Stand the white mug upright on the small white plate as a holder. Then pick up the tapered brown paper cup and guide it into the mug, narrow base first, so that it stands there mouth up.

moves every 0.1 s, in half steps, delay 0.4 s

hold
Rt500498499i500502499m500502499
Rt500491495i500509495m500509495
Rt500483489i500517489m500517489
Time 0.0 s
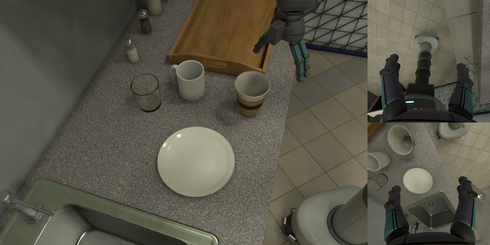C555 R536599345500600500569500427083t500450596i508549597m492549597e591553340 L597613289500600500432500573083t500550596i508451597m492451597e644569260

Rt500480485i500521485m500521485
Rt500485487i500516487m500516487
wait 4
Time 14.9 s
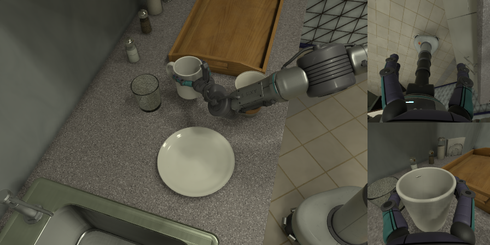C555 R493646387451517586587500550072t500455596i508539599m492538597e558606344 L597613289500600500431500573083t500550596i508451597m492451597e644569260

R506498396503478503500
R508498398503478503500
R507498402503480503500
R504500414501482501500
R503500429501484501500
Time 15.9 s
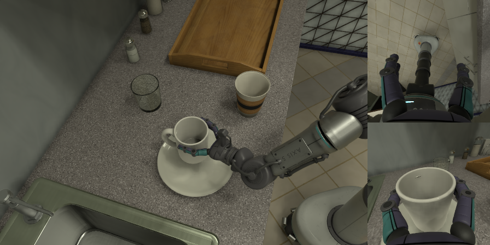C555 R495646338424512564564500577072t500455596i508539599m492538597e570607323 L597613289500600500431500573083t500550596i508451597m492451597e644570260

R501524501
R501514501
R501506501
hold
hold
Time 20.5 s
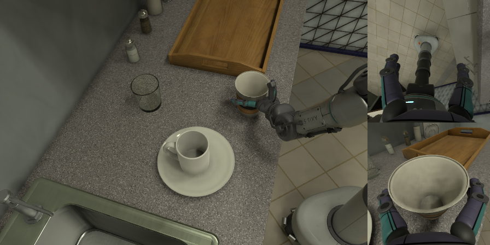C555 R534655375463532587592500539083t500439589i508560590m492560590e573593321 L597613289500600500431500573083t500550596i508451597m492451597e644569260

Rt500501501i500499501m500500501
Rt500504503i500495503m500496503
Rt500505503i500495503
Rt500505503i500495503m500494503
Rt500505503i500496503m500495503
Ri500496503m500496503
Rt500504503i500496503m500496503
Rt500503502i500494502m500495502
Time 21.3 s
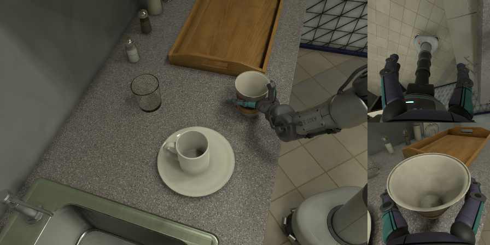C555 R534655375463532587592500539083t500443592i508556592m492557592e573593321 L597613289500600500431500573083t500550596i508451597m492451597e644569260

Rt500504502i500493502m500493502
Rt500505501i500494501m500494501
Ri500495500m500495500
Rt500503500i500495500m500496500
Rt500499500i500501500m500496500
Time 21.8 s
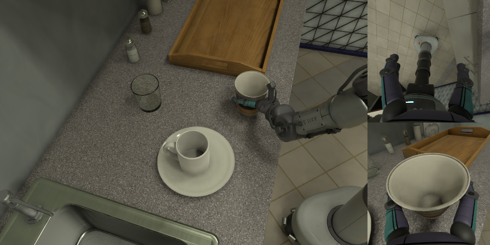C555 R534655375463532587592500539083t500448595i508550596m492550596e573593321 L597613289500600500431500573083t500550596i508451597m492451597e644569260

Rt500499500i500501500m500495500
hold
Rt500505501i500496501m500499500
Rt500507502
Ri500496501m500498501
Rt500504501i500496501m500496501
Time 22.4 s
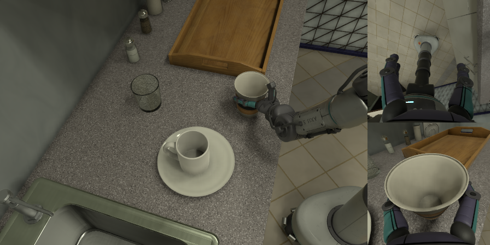C555 R534655375463532587592500539082t500451596i508546597m492542597e573593321 L597613289500600500431500573083t500550596i508451597m492451597e644569260

Ri500495501m500495501
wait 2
R500492500501500499500
R500480500
R501466501
R501458501
R500468500
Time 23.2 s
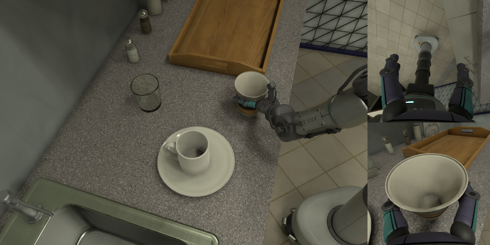C555 R534655375463532587592500539077t500454596i508544597m492541597e573593321 L597613289500600500431500573083t500550596i508451597m492451597e644569260

R500482500
R500492500
R500496500
hold
hold
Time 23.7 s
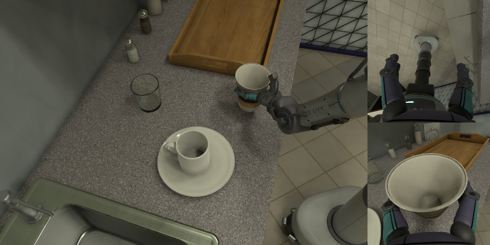C555 R534647375463532587592500539076t500454596i508543597m492541597e575587322 L597613289500600500431500573083t500550596i508451597m492451597e644569260

R497494497
R493486493499496501500
R482468481499492501500
R469452466500488500500
R453440451500484500500
R444436442500480500500
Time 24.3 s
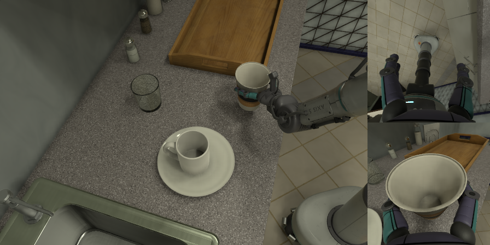C555 R533646374463532587592500539076t500454596i508543597m492540597e575585322 L597613289500600500431500573083t500550596i508451597m492451597e644569260

R441444437500478500500
R438458434500476500500
R437474436500476500500
R437486436500478500500
R438494434500478500500
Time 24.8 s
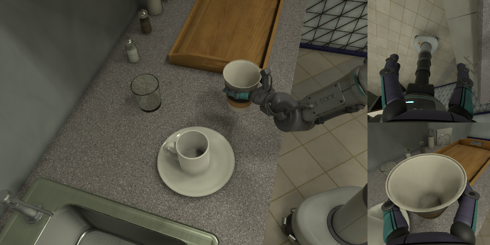C555 R524634364452533582586500550076t500454596i508543597m492540597e579577323 L597613289500600500431500573083t500550596i508451597m492451597e644569260

R441498437500478500500
R446500444500480500500
R453500454500482500500
R465500464500486500500
R477500475500490500500
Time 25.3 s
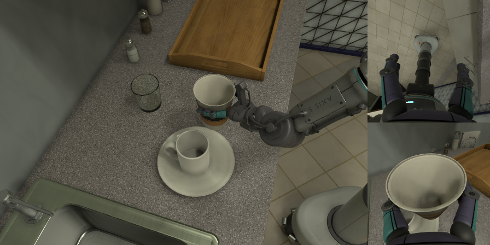C555 R507627347437533570574500567076t500454596i508542597m492540597e576578325 L597613289500600500431500573083t500550596i508451597m492451597e644569260

R487500485
R496500493
R499498499
R500498500499498501500
hold
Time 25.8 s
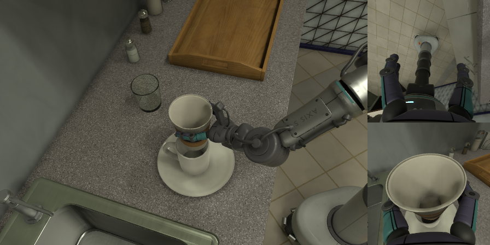C555 R496627336428533561564500577076t500454596i508542597m492540597e572585326 L597613289500600500431500573083t500550596i508451597m492451597e644569260

hold
R501502501
R501506501501500499500
R501514501
R500524503
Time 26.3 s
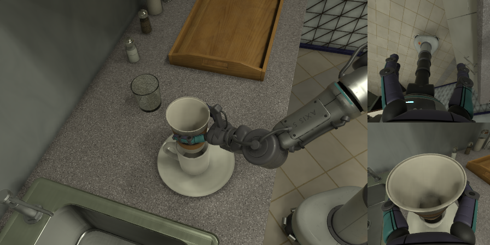C555 R494627334426533559563500578076t500454596i508542597m492540597e572586326 L597613289500600500431500573083t500550596i508451597m492451597e644569260

R500532503
R501536501
R501536501
R500532500
R500526500
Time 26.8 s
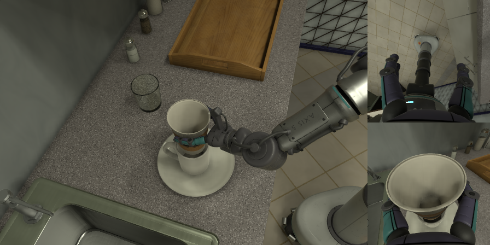C555 R495629334426533559562500578076t500454596i508542597m492540597e571588325 L597613289500600500431500573083t500550596i508451597m492451597e644569260

R500520500
R501512501
hold
R500502500
hold
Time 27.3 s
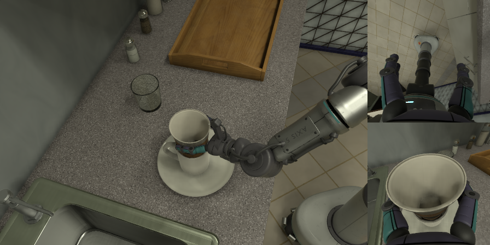C555 R494639334426533559562500578076t500454596i508542597m492540597e570594325 L597613289500600500431500573083t500550596i508451597m492451597e644569260

hold
R500500500t500503501i500498501
R500498500t500501500i500499500m500499500
Rt500500501i500499500m500501500
Rt500499500i500501500
Rm500501500
Rt500499500i500501500m500501500
Rt500497500i500503500m500503500
R504500498t500494498i500506499m500508499
R517498488t500492496i500509497m500512497
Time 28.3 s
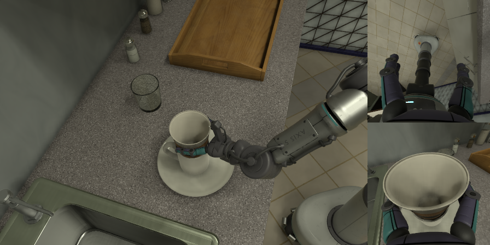C555 R494640334426533559562500578081t500451596i508545597m492542597e570595324 L597613289500600500431500573083t500550596i508451597m492451597e644569260

R530496476t500490493i500510494m500513494
R551490460t500490493i500511493m500512493
R563482450t500492493i500510493m500510493
R562474451t500496496m500507495e539464476
R552474461i500504497
R533480476t500499500
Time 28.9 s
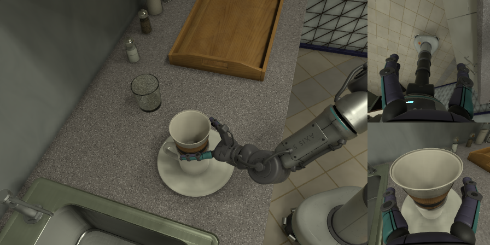C555 R499640331426533559562500578083t500441591i508555593m492555593e572594322 L597613289500600500431500573083t500550596i508451597m492451597e644569260

R517488488
hold
hold
R500500500
hold
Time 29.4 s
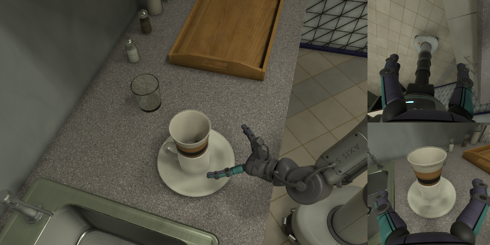C555 R512634321426533559562500578083t500435586i508563588m492564587e581586316 L597613289500600500431500573083t500550596i508451597m492451597e644569260

hold
hold
hold
hold
hold
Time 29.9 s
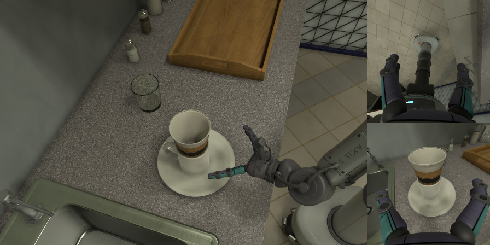C555 R512634320426533559562500578083t500435586i508563588m492564587e582585316 L597613289500600500431500573083t500550596i508451597m492451597e644569260

hold
hold
hold
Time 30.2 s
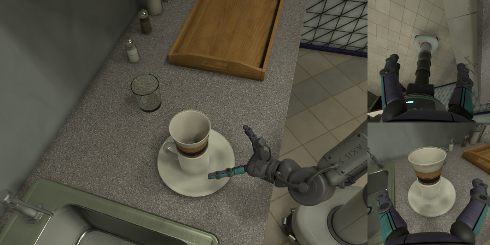C555 R512634320426533559562500578083t500435586i508563588m492564587e582586316 L597613289500600500431500573083t500550596i508451597m492451597e644569260

hold
hold
hold
hold
hold
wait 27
done
